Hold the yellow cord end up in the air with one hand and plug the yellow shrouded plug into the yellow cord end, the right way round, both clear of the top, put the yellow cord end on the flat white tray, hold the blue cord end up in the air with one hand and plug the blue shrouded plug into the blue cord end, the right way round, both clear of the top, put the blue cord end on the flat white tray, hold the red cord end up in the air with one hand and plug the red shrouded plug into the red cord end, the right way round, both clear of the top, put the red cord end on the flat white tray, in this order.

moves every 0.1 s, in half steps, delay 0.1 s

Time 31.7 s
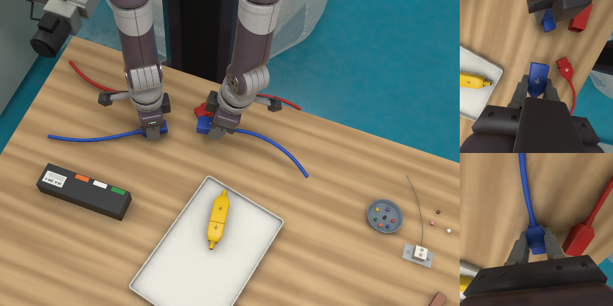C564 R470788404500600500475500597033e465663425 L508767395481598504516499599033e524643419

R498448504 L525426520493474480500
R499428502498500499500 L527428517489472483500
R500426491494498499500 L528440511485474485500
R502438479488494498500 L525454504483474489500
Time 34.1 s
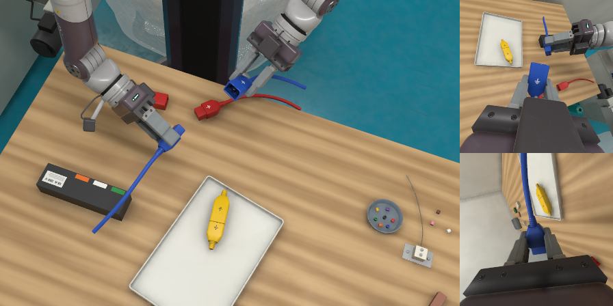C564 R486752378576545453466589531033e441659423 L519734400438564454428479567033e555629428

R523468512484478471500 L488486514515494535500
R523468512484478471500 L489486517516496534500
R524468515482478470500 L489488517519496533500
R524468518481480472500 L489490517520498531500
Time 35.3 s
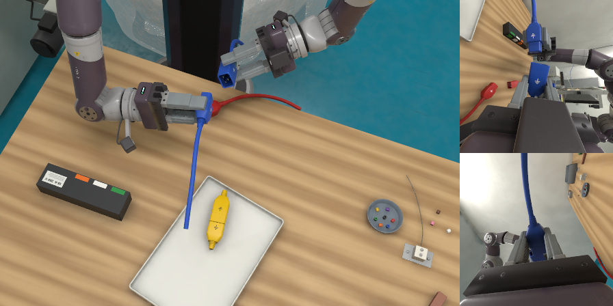C564 R504733387596476487521596483033e448685424 L511735410408529475464414535033e568650419

R525486516480492487500 L493508510511502508500
R515490510487496491500
R506496506
L498498504
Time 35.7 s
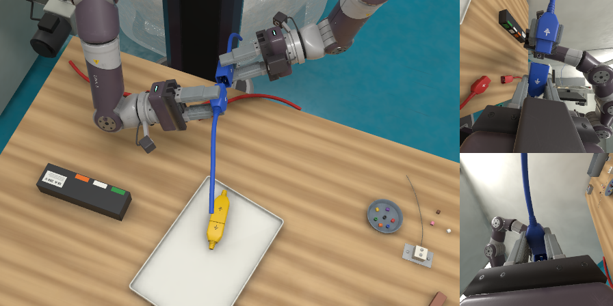C564 R509730390594466496532591472033e451690424 L510736411406526479469410529033e568653418

hold
hold
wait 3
L498498499
L497496494499498502500
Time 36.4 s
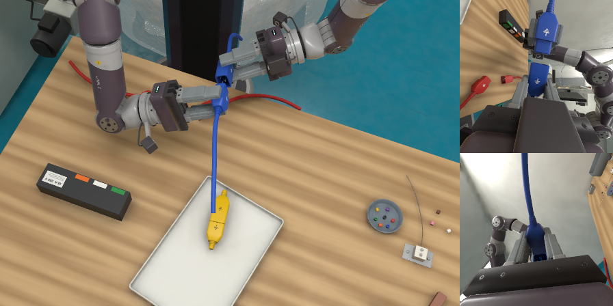C564 R510730390594466496532591472033e451690424 L510736411406526478468410529033e568653418

L497496489499496502500
L497496485
L497494485498498499500
L497494489
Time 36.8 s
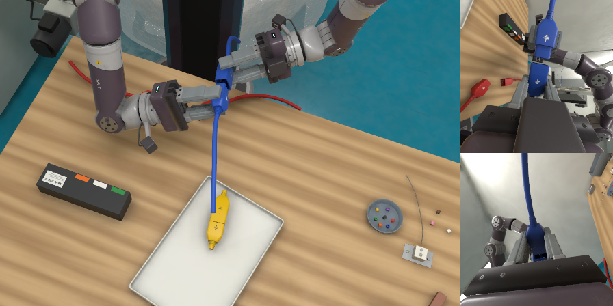C564 R510730390594466496532591472033e451690424 L510736407406525477469410529033e567653417

L498494492
L498494492
L497496494
L497496496
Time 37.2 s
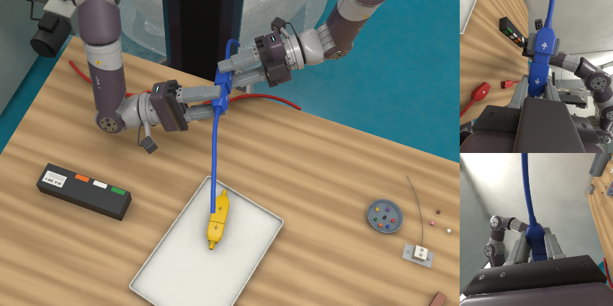C564 R510730390594466496532591472033e451689424 L510735405406525477468410529033e565652417

R498496504 L498498499
hold
hold
R500498504498498499500 L498498495
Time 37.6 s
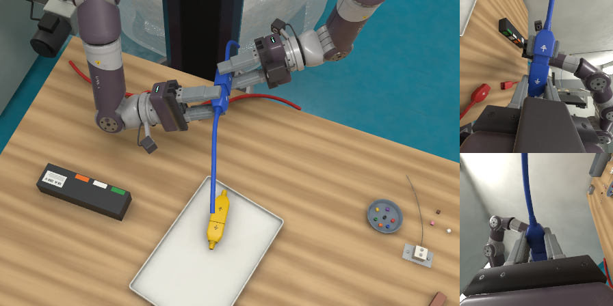C564 R510730389594466496531591472033e451689424 L510735405406525477468410530033e565652417

L497496489
L496494486
L497494485500498500500
L496494482
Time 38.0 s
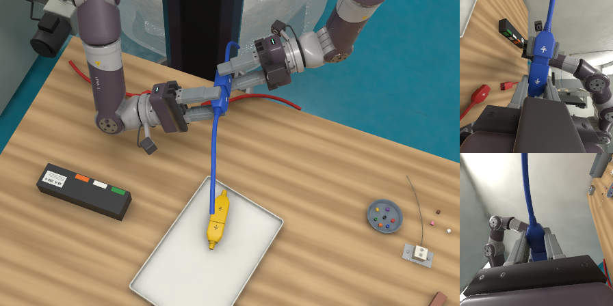C564 R509730389594466496532590471033e451690424 L509734403406525477469410529033e564651416

L496494482
L496494482
L495494479500496500500
R501500514495498502500 L496492482504494500500
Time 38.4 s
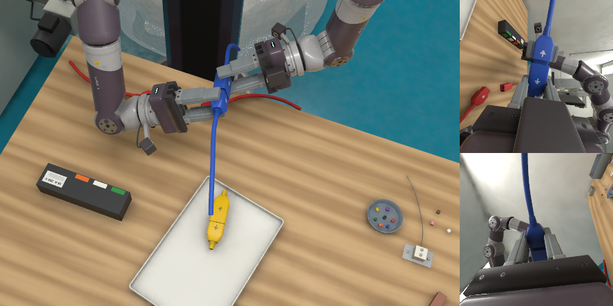C564 R509730388594466495532590471033e451690424 L509734401406525478469409529033e563650416

R502498517492498502500 L497492485505492498500
R504502518502494501500 L497496485496496500500
R505508516512490499500 L498500483488498501500
R504504518503494499500 L497498485497494501500
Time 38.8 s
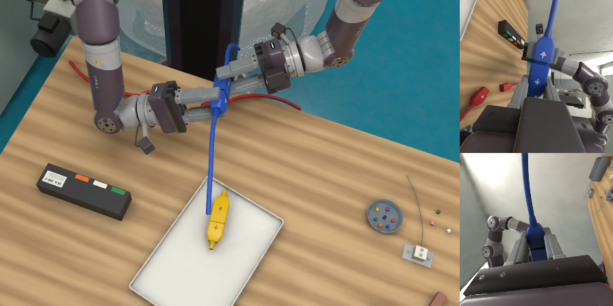C564 R509730388594466495531590471033e451690424 L509734400406525479469410530033e563651416

R503498520490500501500 L496492486509490500500
R504500518497496501500 L496494486500494500500
R505506516512490499500 L499498486487500500500
R505506516507492499500 L499498486493498501500
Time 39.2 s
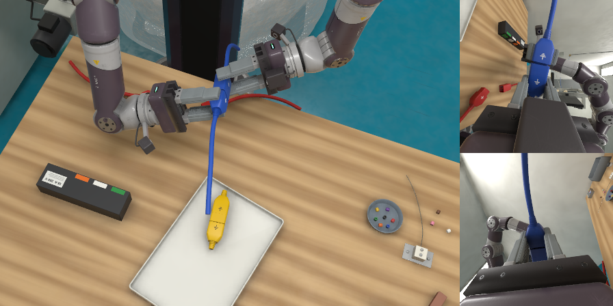C564 R509730388594466495531590471033e451690424 L509733400406525478469410530033e563651416

R503502515497496501500 L497494485503494499500
R502500517495496502500
R502500517497496501500
R502502517
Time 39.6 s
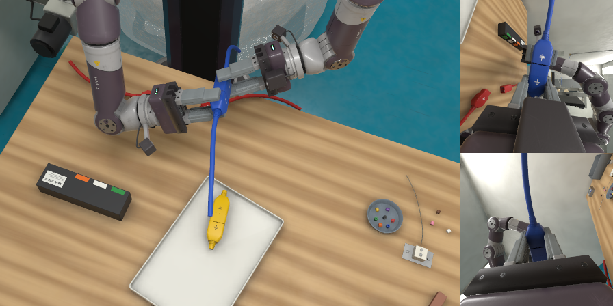C564 R509730388594466495531590471033e451689424 L509733399406525478469410530033e563650416

hold
L498496487500494500500
R502502517495498502500 L498496487504492500500
R502500517493498501500 L498494487507492499500
R502502517503494499500 L498496487496496500500
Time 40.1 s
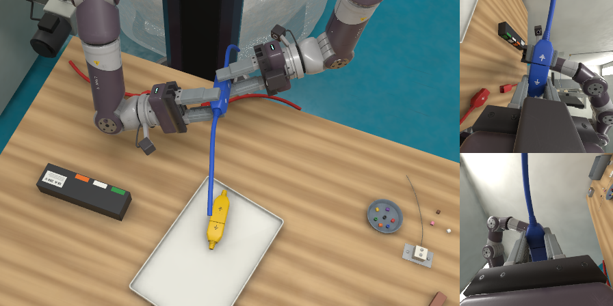C564 R509730388594466494531590469033e451689424 L509733399406526478469409528033e562649416

R503504515512490499500 L498500487486500501500
R503504515506492501500 L499500493491498500500
R503500515497496501500 L501500503501494498500
L501500512503494499500
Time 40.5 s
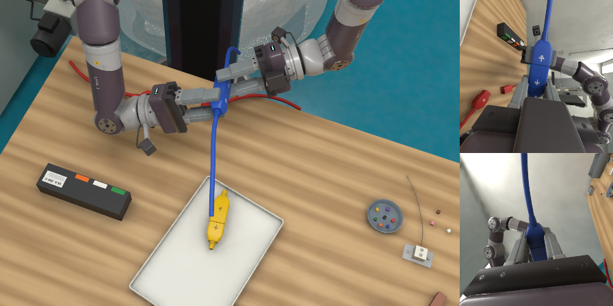C564 R509730388594466495532591472033e451690424 L509734400406525478469410531033e563650416

L500502516
hold
hold
L499500506
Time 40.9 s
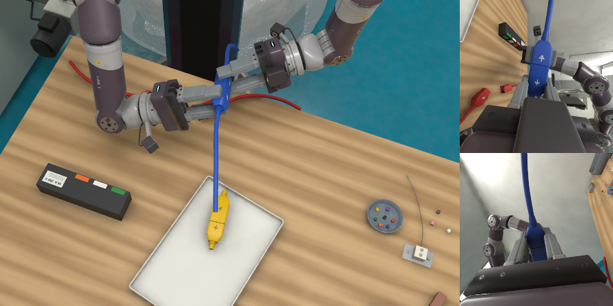C564 R510730390594466497531591472033e451689424 L509734401406525476469410530033e564651416

R496496500498502499500
hold
R496496500498502499523
hold
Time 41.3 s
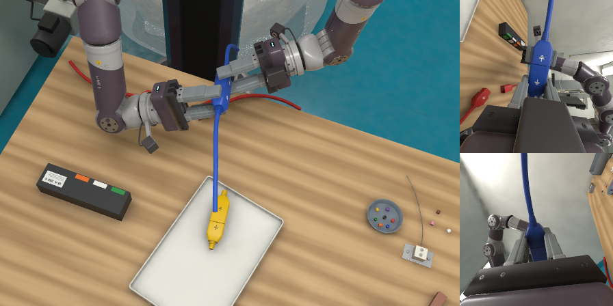C564 R510730390594466497532591472035e451690424 L509734401406525476468410530033e564651416

hold
R496498503
R495500502
R487502502
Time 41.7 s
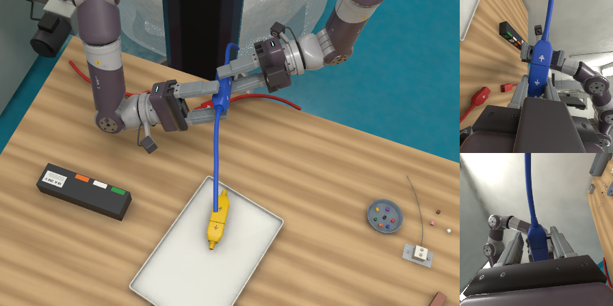C564 R509730390594466497532590471056e451690424 L509734402406525476468410529033e564651416

R478506504
R459514505502502501500 L497498501
R444520506505502503500 L499498497499500497500
R450522509512506507500 L499496488493496492500
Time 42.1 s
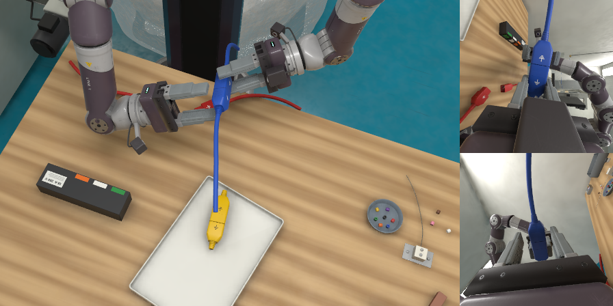C564 R501734390594467495530591473056e445692424 L509734401406526476468410529033e564651416

R465520511518512510503 L502494476490494485500
R478520511523516512500 L506492464486490479500
R485520510525518516500 L509492455483488473500
R489518512525518516500 L511494451482488470500
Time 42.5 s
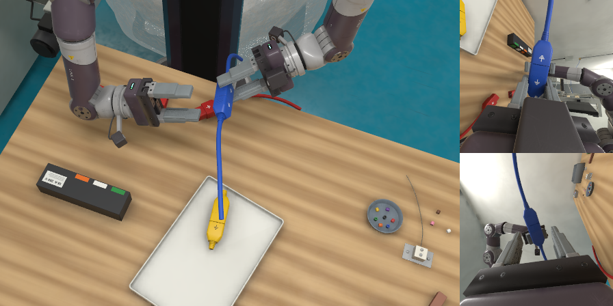C564 R496738392595478479519597485059e441686425 L511733393413537467453419535033e560644418

R488518514526518514500 L511496449482488470500
R486520513528518515500 L514500449483488468500
R486520513528518515500 L517504448483488468500
R485520515526518514500 L519506449484490466500
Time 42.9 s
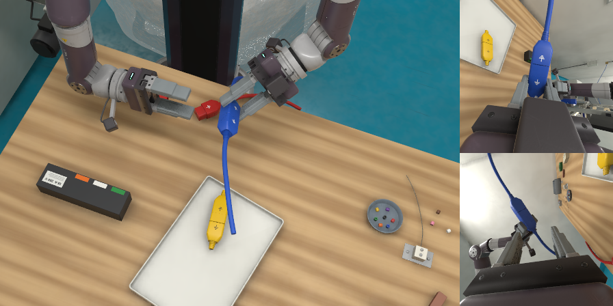C564 R493743394593495463507600504059e439678426 L514734382426550455433437539033e554637420

R487520516525518516500 L522510451484490466500
R488520514527518517500 L525512450484488466500
R487522516528518515500 L528514449487488466500
R485522515528518515500 L529514450489488465500
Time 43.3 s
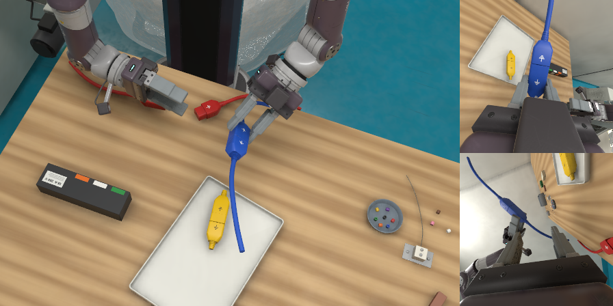C564 R490748397586514451498597524059e440671428 L519737370444561444417460539033e548635420

R485520515528520515500 L533518452489488465500
R484520517526520514500 L534520455491488466500
R486520517525518516500 L538522455494486465500
R486520517527518517500 L541524454497486464500
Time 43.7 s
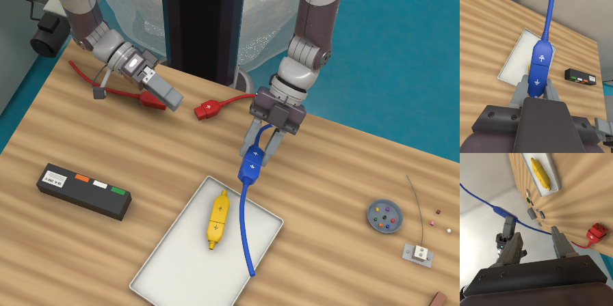C564 R487753401576535445491589544059e442664429 L527742359466569436407484532033e544636419

R483520518528518515500 L543528455499486463500
R483522518528518515500 L545534458505484466500
R485522519528520515500 L542538464508484468500
R485520519528520515500 L535544469514486474500
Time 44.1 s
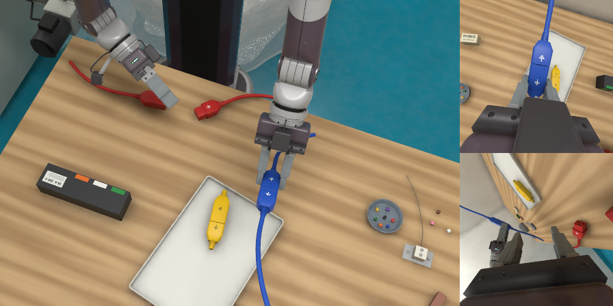C564 R483758404563555445489577563059e447657431 L536750350491577437403507522033e540642416

R485518519527518517500e528472504 L521548473522488480500
R484520521527518517500e529474502 L498548478527492492500
R482520520528520515500 L472548485530496503500
R483520523528520515500 L452548492530500507500
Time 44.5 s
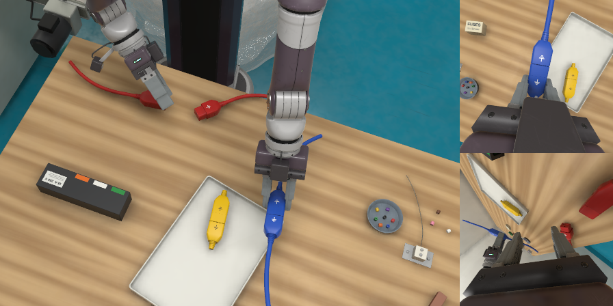C564 R480763408548572450492560579059e453652432 L536761345500589454402510518033e536651410

R483518523526518514500 L442548498530504507500
R483518523527518517500 L448552504525506504500
R483518523527520517500 L460556506517504502500
R485518524528520515500 L478552506508502502500
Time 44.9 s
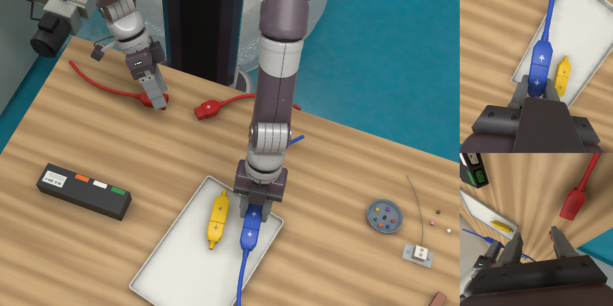C564 R476767413532586461498542591059e458648434 L526773344496596472402502522033e531664406

R485518524528518515500 L493542505
R485516524528518515500 L498526504
R484516525527518517500 L499512502
R484516525527518517500 L499502502500500500500
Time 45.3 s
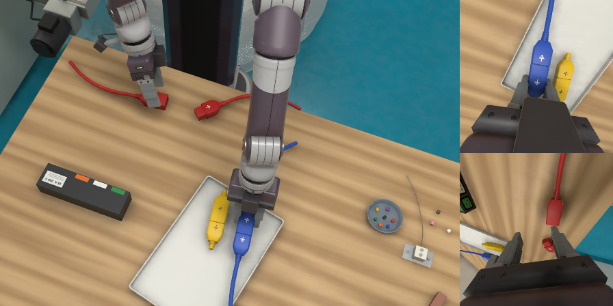C564 R473771418517596476507523597059e463646434 L525780345495596473403501522033e531671405

R484516525528520515500
R485514524526520514500
R486512522525516513500
R490508518518512510500
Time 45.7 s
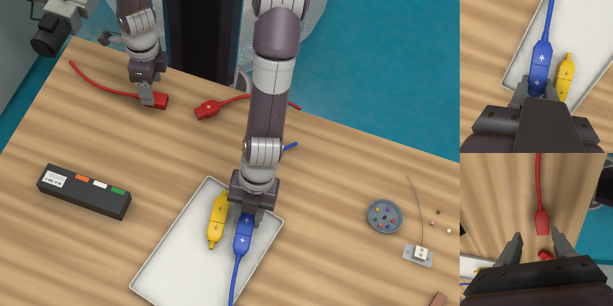C564 R469775422504600495519505598059e465647433 L525780345495596473403501522033e531671405

R493506512511506506500
R496502507505502503500
Re499502497 Le499494490
hold
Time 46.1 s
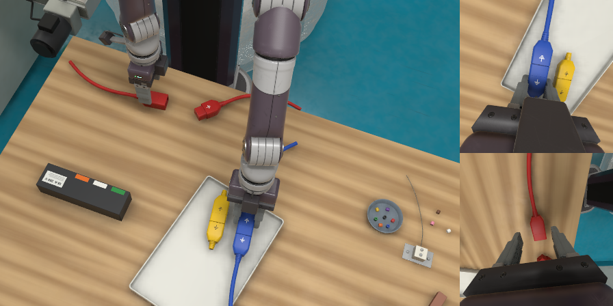C564 R469775424501600500522500598059e466648432 L525780344495596473403501522033e531671404

hold
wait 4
R498500504
hold
R498500504
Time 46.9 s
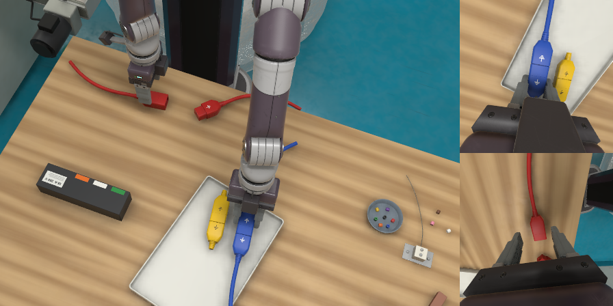C564 R469776424501600500522500598059e466648432 L525780345495596473403501522033e531670404

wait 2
L504502502
L507510499498500499500
L507520499
L504524500
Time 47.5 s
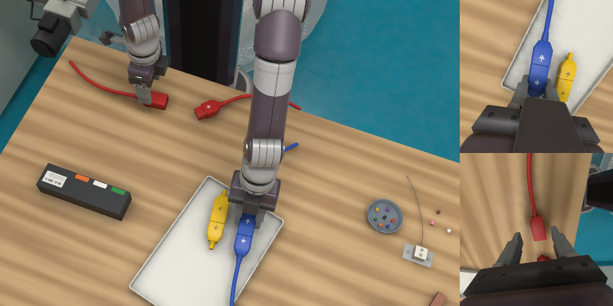C564 R469776424501600500522500598059e466648432 L526782344495596473403502522033e531673404

L501520503
L499514502
L498508504
L498506504
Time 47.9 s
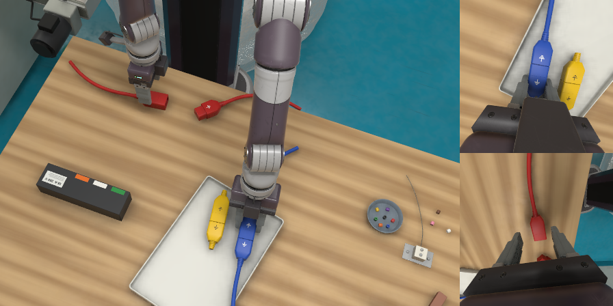C564 R469776424501600500522500598059e466648432 L526786344496596473403502522033e531677404

L499508502
hold
hold
L500498500
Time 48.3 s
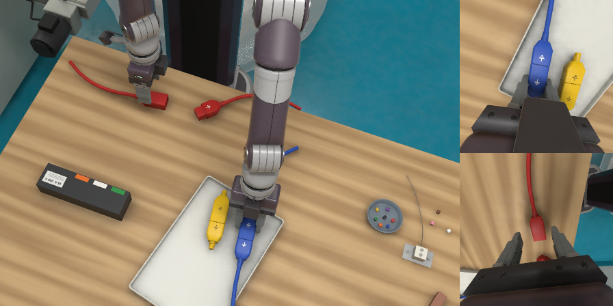C564 R469776424501600500522500598059e466649432 L526787344495596473403502523033e531677404

hold
hold
hold
hold
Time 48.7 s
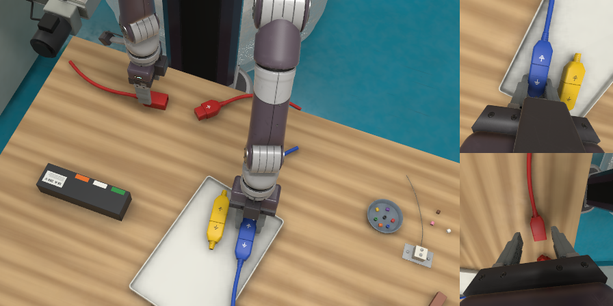C564 R469776424501600500522500598059e466648432 L526786344496596473403502522033e531677404

L499496502
L499496502500500500500
L499498502
hold
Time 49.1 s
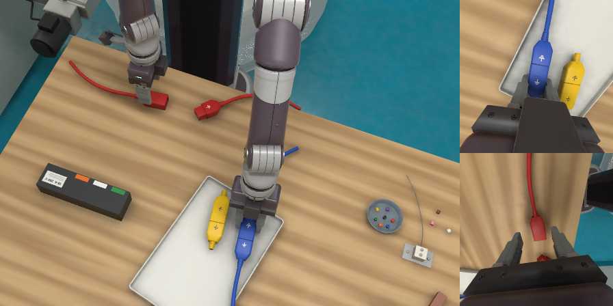C564 R469776424501600500522500598059e466648432 L526786344495596473403502522033e531677404

hold
L499498502500500500517
hold
hold
hold
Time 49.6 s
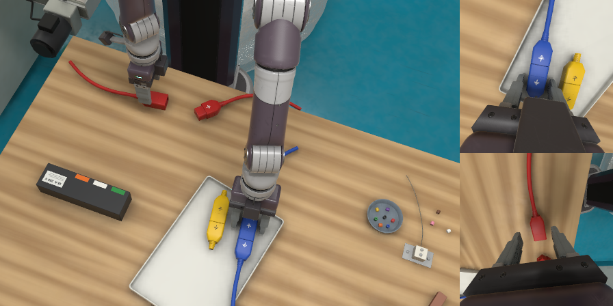C564 R469776424501600500522500598059e466648432 L526786344495596473403502522050e531677404

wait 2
L499492506498500499500
L500482509
L499458511
L498438517501502498500
